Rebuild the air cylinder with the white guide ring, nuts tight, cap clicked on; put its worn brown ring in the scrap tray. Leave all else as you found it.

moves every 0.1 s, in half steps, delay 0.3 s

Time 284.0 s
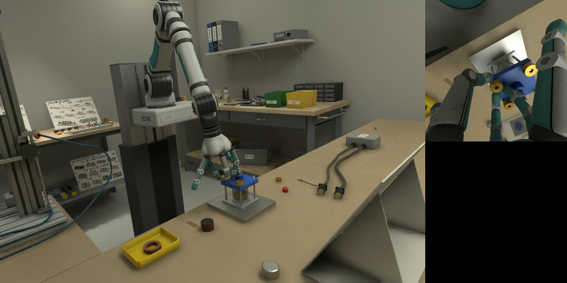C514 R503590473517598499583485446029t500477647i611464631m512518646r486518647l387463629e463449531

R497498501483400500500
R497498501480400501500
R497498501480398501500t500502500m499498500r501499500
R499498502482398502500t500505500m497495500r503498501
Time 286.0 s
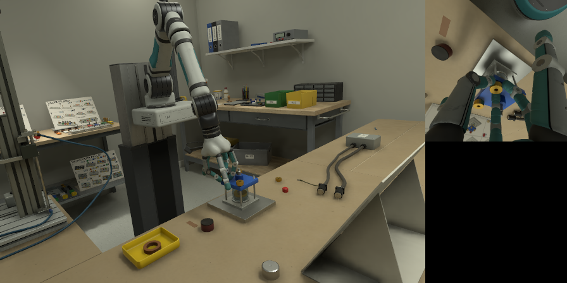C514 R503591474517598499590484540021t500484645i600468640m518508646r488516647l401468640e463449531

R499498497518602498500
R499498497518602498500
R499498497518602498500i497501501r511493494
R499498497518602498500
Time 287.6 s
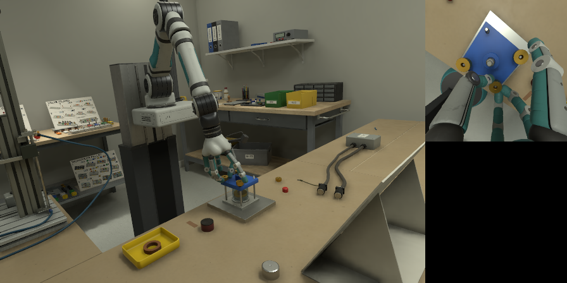C514 R503590473517599499407516466020t500481647i589471645m508515646r495518646l411471645e463449531

R500498511520602497500t500500499m499501500r497498500
R502498511518596498500t500497501m499503501r496500501
R502498507511560500500m499504501
R500500504504522500500t500498501m498503500r498501501
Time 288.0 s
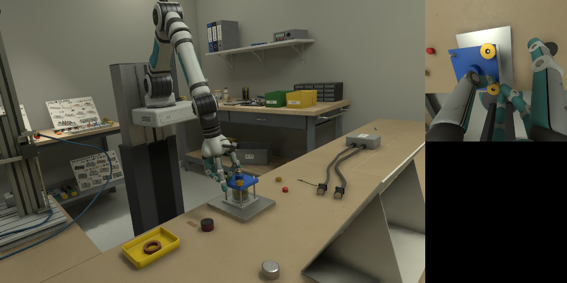C514 R503590472517598499410516541018t500484646i589471645m510511645r501520644l411471645e463449531

Rt500498500r498501500
Rt500495500i502499499m499505500r496503501l498499499
Ri512496493m500507500r493502501l489496494
Rt500498499i513496492m501507500r492500501l484495491
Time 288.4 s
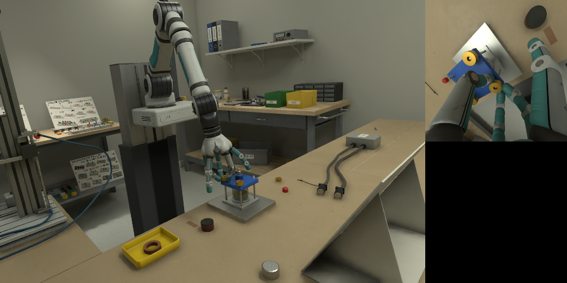C514 R503590473517599499439512578023t500480647i589471645m513513646r498520645l411471645e463449531

R500494500i513496492m502503500r493498500l487496492
R497478501i512496492m501500500r496498500l489496492
R499458502500498500500t500499500i510497493m501499500r497499500l491497493
R507444509497486501500i507498494l493498494
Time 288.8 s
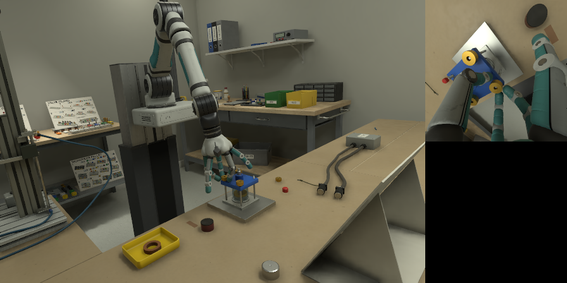C514 R503591473517599499439511578030t500476647i595469642m512518646r492522646l405469642e463449531

R520438520495468502500i504499496l496499496
R542454537492440505500
R560476550487416506500i504499496
R571500556487402506500i504499496
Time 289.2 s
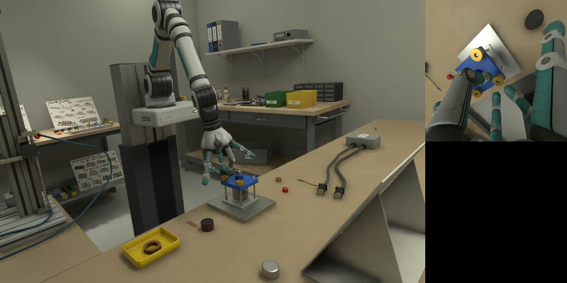C514 R504583474517599499435512575032t500475647i610464632m514520646r486519646l389464631e462445535

R570514558487398506500
R570524560489398507500i504498496
R570530558489398507500
R570536558492398505500
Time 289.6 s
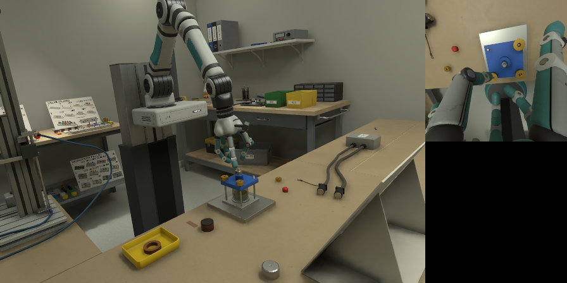C514 R516577484513599499404513526033t500475647i610465632m514520646r486519646l388464629e466442543

R571540561492398505500i502499498
R570544558492398505500i501500499
R570548558493398506500
R570550558496398505500
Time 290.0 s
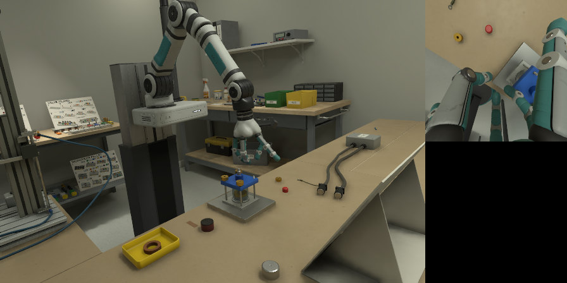C514 R531584497508600500413507451033t500475647i612463630m514520646r486519646l388464629e477446545

R566550557498400506500
R558546549499412504500
R549542541499428502500
R532532529501450503500
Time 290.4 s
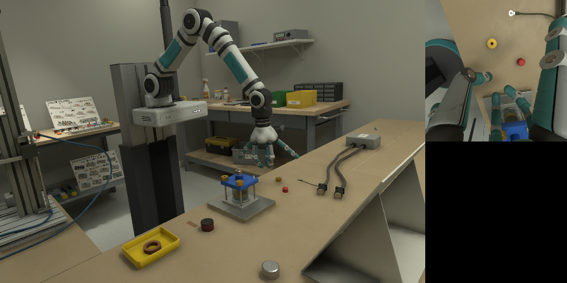C514 R547595510503600499473500404033t500475647i613463629m514520646r486519646l388464629e490455548

R519524518501468503500
R508512507500484500500
hold
hold
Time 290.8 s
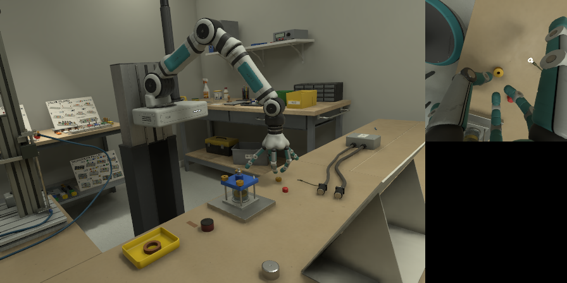C514 R558604519500600500527500404033t500475647i613463629m514520646r486519646l388464629e500464551

hold
hold
R500516500
R500532500501500498500
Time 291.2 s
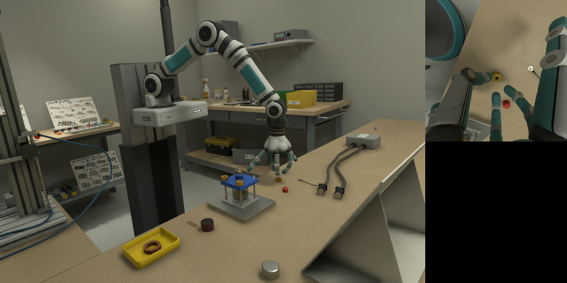C514 R559606520499600500534500406033t500475647i613463629m514520646r486519646l388464629e501465551

R500540500
R498534499t500502500r501499500
R497520501t500505500m498497500r503497500
R497506501
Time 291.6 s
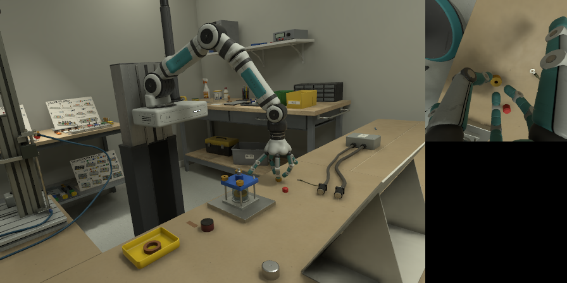C514 R560611520500600500534500406033t500475647i613463629m514520646r486519646l388464629e503468551

Rt500505500m498497500r503496500
Rt500505500m498497500r502496500
Rt500505500m498497500r502496500
Rt500500499m498497501r499500500
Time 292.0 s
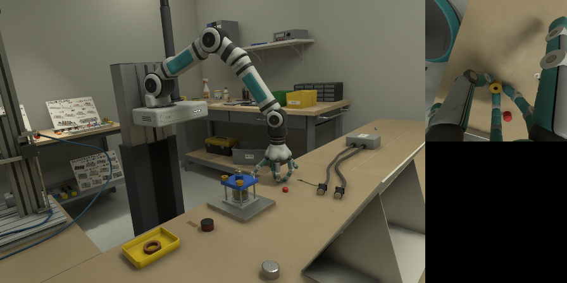C514 R560615520500600500534500406026t500480647i613463629m513518646r488517646l388464629e504472550

R498496499t500502499m500499500r501498499
R497482497500496500500t500506497i498501502m498498498r503495497l501500501
R492464493500488500500t500509496i495502505m497496496r505493496l503501503
R482454479500458500500t500510495i494502505m495494496r506492496l506502505
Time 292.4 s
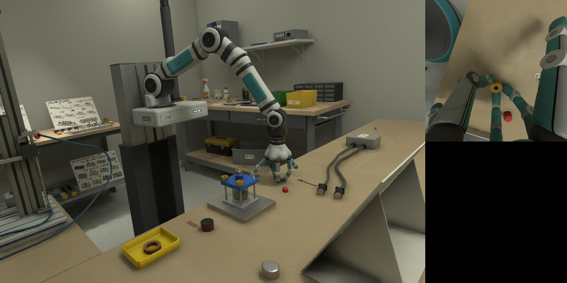C514 R560615520500600500534500406023t500481647i613463629m511516647r488516647l388464629e504471550

R473454462499428502500i494502505l506502505
R466456453501414503500i494502505r505492496l506502505
R465458451501410503500i494502505l506502505
R465460451501408503500i494502505r505492495l506502504
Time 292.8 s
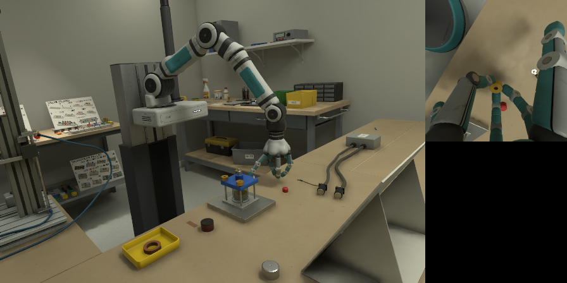C514 R557608517500600500554500416020t500483647i608465634m511515646r489516647l392465633e502467550

R465462451501408503500i494502504l506502504
R465462451501406503500i497501502l507502504
R465464451503406503500l507502504
R465464451503408503500i497501501l507502504
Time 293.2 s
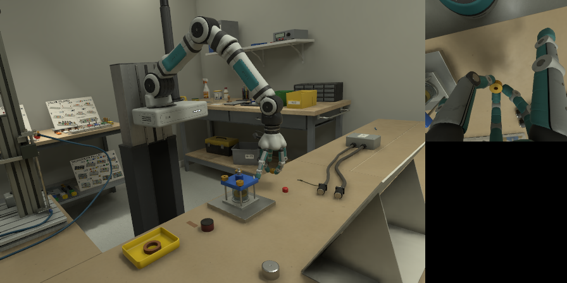C514 R550599506498600500595502469020t500483647i602467639m511515646r489515647l399467638e495462546

R467466451503408503500
R467466451503408503500i497501502l505502503
R464468453503408503500i495501503
R464470453506406502500
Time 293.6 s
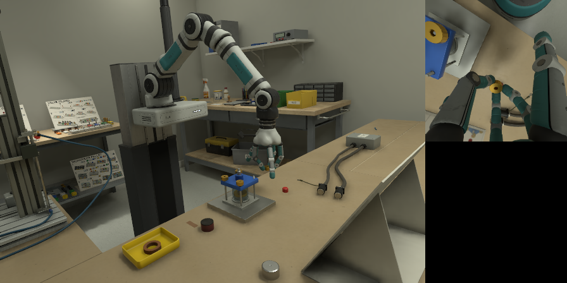C514 R543592495496600501593503538020t500483647i597469641m511515646r489515647l406469643e490459542

R465472451506406502500i498501501
R465474451506408502500
R466480453506410502500i499500500
R468484454506412502500
